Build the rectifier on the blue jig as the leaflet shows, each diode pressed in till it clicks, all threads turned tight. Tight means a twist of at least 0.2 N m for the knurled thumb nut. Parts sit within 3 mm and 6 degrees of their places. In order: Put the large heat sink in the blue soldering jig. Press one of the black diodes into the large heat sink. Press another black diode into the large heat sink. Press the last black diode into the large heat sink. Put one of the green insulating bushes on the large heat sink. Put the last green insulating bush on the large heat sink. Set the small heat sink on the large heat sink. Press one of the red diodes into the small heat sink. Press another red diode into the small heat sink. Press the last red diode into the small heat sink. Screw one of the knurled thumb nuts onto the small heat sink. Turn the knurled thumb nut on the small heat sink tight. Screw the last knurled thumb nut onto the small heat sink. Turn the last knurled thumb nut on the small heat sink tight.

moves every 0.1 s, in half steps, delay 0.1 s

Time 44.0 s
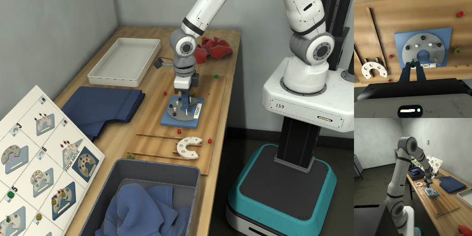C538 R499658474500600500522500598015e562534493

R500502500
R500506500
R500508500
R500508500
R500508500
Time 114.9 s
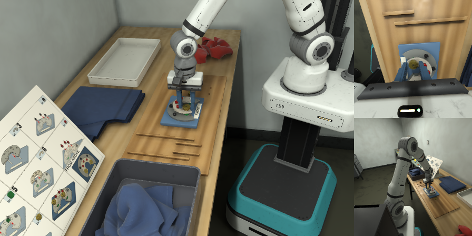C538 R499660474499600500401499513030e561535493

hold
hold
hold
hold
R502500502500546500500
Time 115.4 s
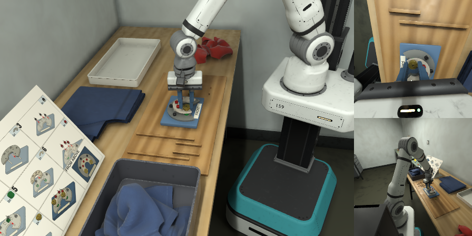C538 R499660474499600499400499506025e561535493

R502500502500592500500
R502500502502612500500
R502500502502614500500
R502500502500616500500
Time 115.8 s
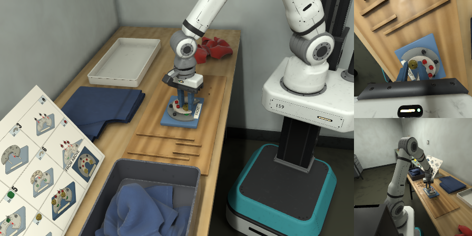C538 R499660474499600500421500562025e561535492

R502500502500616500500
R502500502502616500500
R502498502502616500500
R502498502502616500500
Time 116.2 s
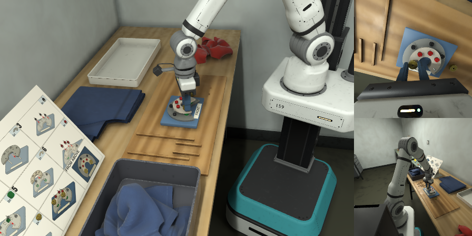C538 R499660474500600500492500600025e561535492

R502498502502614500500
R502498504502614500500
R502498504502616500500
R502498504502616500500
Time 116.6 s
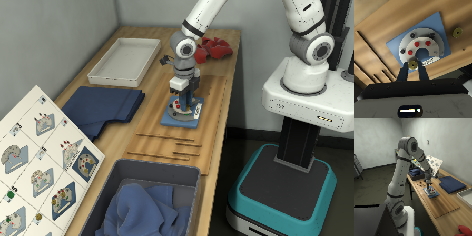C538 R499660474500600500566500575025e561535492

R502498504502612500500
R502498504502594500500
R504500502500572500500
R504500502500542500500
